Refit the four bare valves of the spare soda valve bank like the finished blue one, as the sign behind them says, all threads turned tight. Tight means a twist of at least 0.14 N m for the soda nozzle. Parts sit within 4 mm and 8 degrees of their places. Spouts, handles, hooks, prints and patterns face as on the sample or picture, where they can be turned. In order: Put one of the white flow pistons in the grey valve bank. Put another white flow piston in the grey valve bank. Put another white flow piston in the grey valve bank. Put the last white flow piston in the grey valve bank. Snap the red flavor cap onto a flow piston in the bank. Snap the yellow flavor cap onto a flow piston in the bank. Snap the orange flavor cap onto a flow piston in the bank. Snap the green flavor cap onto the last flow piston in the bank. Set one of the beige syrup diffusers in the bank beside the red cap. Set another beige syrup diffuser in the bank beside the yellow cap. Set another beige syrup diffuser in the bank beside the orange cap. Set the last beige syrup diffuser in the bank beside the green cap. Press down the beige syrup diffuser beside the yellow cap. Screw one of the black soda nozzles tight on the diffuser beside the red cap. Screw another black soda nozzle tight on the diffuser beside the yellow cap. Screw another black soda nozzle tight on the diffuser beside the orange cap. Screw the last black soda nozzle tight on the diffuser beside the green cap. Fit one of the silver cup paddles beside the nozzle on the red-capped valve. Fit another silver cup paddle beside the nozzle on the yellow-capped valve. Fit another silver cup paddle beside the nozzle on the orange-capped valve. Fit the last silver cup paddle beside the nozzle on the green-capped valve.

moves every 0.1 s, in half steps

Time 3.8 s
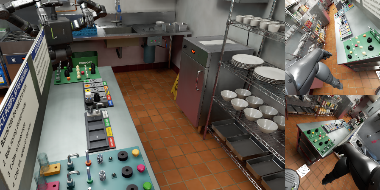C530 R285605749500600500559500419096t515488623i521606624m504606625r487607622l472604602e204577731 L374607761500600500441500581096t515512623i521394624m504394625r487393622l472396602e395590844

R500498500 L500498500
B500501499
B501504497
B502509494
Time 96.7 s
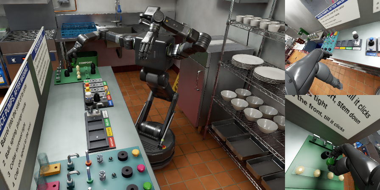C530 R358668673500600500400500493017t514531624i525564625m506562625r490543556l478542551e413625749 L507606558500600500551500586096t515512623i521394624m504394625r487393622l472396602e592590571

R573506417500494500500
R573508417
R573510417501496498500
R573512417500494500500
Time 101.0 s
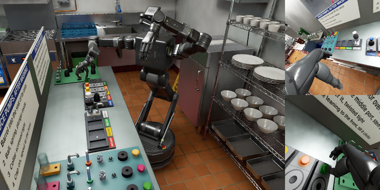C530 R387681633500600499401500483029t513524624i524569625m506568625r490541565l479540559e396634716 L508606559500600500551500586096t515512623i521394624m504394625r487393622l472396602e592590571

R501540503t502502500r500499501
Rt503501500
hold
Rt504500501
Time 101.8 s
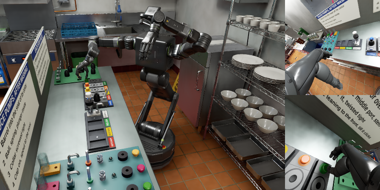C530 R387681633502600500401502483029t515525624i524569625m506568625r490540566l479540559e396634716 L508607558500600500551500586096t515512623i521394624m504394625r487393622l472396602e592590571

R494472508500490504500
R489470524500482504500t499494500i500505500m500506500
R478478543499474502500t497494499
R467488562497466501500t497495499
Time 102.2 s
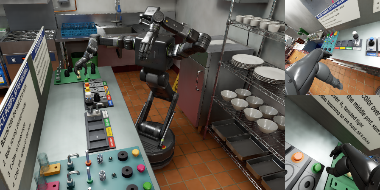C530 R383676639500600500405500468037t516521625i524573625m506573625r490540566l479540559e399631724 L507607558500600500551500586096t515512623i521394624m504394625r487393622l472396602e592590571

R456498577498464499500
R453504580500464500500
R455512574500464500500e552480583
R466520555500468500500
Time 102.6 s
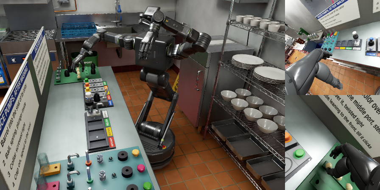C530 R373678656500600500417500445039t515520625i524574625m506574625r490540566l479540559e409626745 L507606559500600500551500586096t515512623i521394624m504394625r487393622l472396602e592590571

R481526533497474501500
R492522514499482502500
R498510504
R501502498
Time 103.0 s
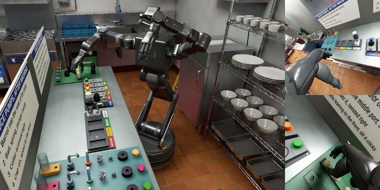C530 R371682659499600500423500436039t515520625i524574625m506574625r490540566l479540559e413625750 L507606558500600500551500586096t515512623i521394624m504394625r487393622l472396602e592590571

hold
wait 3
R502498496
hold
hold
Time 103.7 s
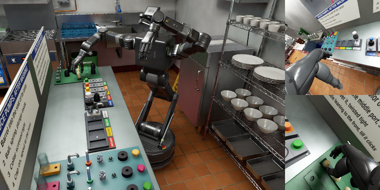C530 R371682658500600500423500436039t515520625i524574625m506574625r490540566l479540559e413625749 L507606558500600500551500586096t515512623i521394624m504394625r487393622l472396602e592590571

hold
R501518498
R501536498
R501538498
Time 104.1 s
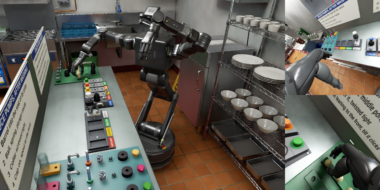C530 R371687658500600500423500436039t515520625i524574625m506574625r490540566l479540559e413625749 L507606558500600500551500586096t515512623i521394624m504394625r487393622l472396602e592590571

R501530498
R503516499
R503504499500500500500
hold
Rt500505500i500498500m500498500
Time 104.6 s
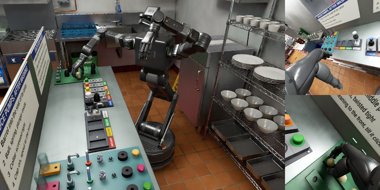C530 R371690658500600500423500436039t515520625i524574625m506574625r490540566l479540559e412625748 L507606558500600500551500586096t515512623i521394624m504394625r487393622l472396602e592590571

Rt500510500i500492500m500492500
Rt500513500i500488500m500488500
Rt500505500i500489500m500489500
Rt500501500i499498500m500499500
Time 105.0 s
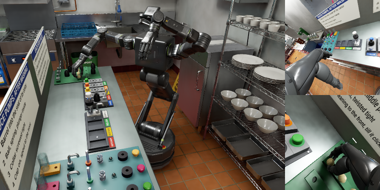C530 R371690658500600500423500436025t515527625i525568627m506565626r490540566l479540559e412625748 L507606558500600500551500586096t515512623i521394624m504394625r487393622l472396602e592590571

Rt501513496i498493497m500497497r500500499l500500499
Rt502524492i498488496m500492496r500500497l500500497
Rt503531488i498483495m499487494
R502496501t502528488i498482494m499486494r500500497l501500498
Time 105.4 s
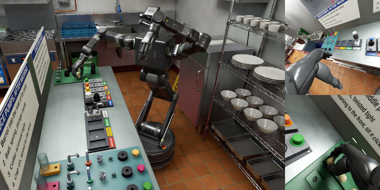C530 R371690658500600500423500436023t516530624i524569626m506566625r490540564l479540557e412625748 L507607558500600500551500586096t515512623i521394624m504394625r487393622l472396602e592590571

R503484499t502528489i498481494r500500497l501501498
R502468496i498480494m500485494l501501498
R508450488500496500500t501526490i498483495r500500497l500500498
R518444475500492500500t501520494i498488497m500488496l500500498
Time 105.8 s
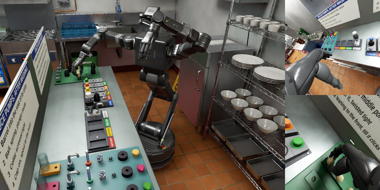C530 R371685658500600500423500436020t515531624i525566625m506566625r490540560l479540554e412625749 L507606558500600500551500586096t515512623i521394624m504394625r487393622l472396602e592590571

R533446451500490500500t501519494i498489497m500489496r500501497l500500498
R545456430500490500500i498490497l500501498
R554468415500490500500
R558476408500490500500r499501499l500501499
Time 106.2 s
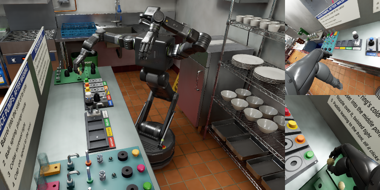C530 R380675645500600500428500430021t515530624i524566625m506566625r491541557l479541552e407627741 L507606558500600500551500586096t515512623i521394624m504394625r487393622l472396602e592590571

R560484407500488500500
R562488407500488500500
R561492409500490500500r500501499l500500499e465516407
R562496407500490500500e470512401
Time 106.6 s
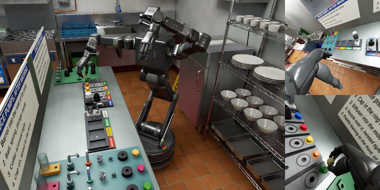C530 R392673626500600500434500425021t515530624i524566625m506566625r490542557l478542551e398631723 L507606558500600500551500586096t515512623i521394624m504394625r487393622l472396602e592590571

R562498407500490500500e477510397
R563502410500490500500
R560502411500490500500
R560504411500490500500
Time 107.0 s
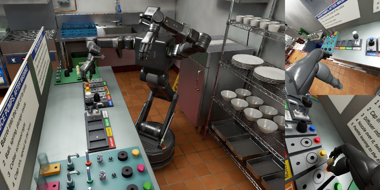C530 R405674606500600500440500420021t515530624i524566625m506566625r490542556l478542551e394634701 L507607558500600500551500586096t515512623i521394624m504394625r487393622l472396602e592590571

R561508409499490502500
R560512411499490502500
R556512420498490499500e516506413
R549514432498490499500
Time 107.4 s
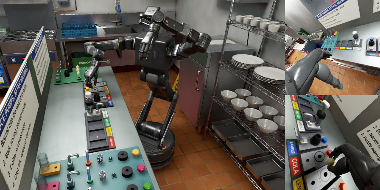C530 R415676589500600501445500417021t515530624i524566625m506566625r490542556l478542551e397637680 L507607558500600500551500586096t515512623i521394624m504394625r487393622l472396602e592590571

R532520453498492499500t502521493r500501500
R520526476500494500500
R508516493
R503504499
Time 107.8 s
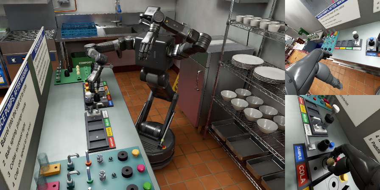C530 R422681580500600501449501414021t515530624i524566625m506566625r490543556l478542551e399639673 L507607558500600500551500586096t515512623i521394624m504394625r487393622l472396602e592590571

hold
hold
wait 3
R500496504
hold
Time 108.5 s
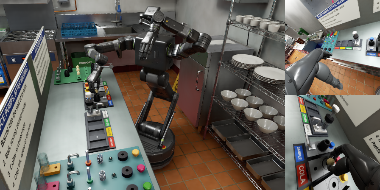C530 R422681581500600500449500414021t515530624i524566625m506566625r490543556l478542551e399639673 L507607558500600500551500586096t515512623i521394624m504394625r487393622l472396602e592590571

hold
hold
R500504504498500505500
R502510505494500508500
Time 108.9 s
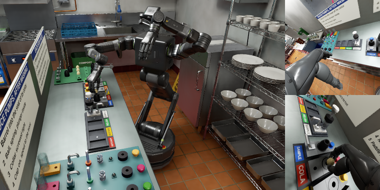C530 R421681581499600500449499414021t515530624i524566625m506566625r490543556l478542551e399639673 L507607558500600500551500586096t515512623i521394624m504394625r487393622l472396602e592590571

R502514505495500506500
R501516503
R501520503
R501522503
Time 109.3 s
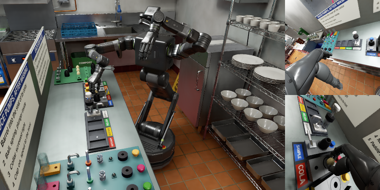C530 R422684581496600497450495414021t515530624i524566625m506566625r490543556l478542551e399641674 L507607558500600500551500586096t515512623i521394624m504394625r487393622l472396602e592590571

R501520503t503523492i498489497m499488495
Rt503526490i498488496m499486494
Rt504529489i497486496m499485494
R500510504m500486494
